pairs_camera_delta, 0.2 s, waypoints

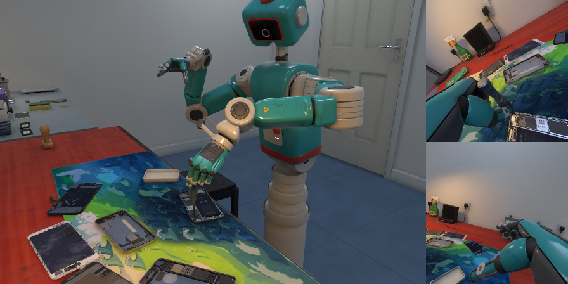R -111 -187 921, -4 82 -57, -86 -32 -40, 63, tips 10 -8 81, 14 69 82, 3 70 83, -8 70 80, -19 69 68. L -38 83 628, -31 85 41, 50 -23 84, 5, tips 11 -20 82, 11 -40 83, 4 -30 43, -6 -28 37, -14 -27 35. Camera 1108, -1 -95 -31

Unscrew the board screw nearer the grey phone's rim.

R: position x=+0 y=+0 z=+0 rotation rx=+0.0 ry=+0.0 rz=+0.1 | L: position x=-1 y=+1 z=+0 rotation rx=+0.0 ry=-8.9 rz=-3.0 grip=-5 thumb thumb_x=+1 thumb_y=-10 thumb_z=-3 index index_x=+1 index_y=+10 index_z=-4 ring ring_x=+0 ring_y=+0 ring_z=+0 little little_x=+0 little_y=+0 little_z=+0
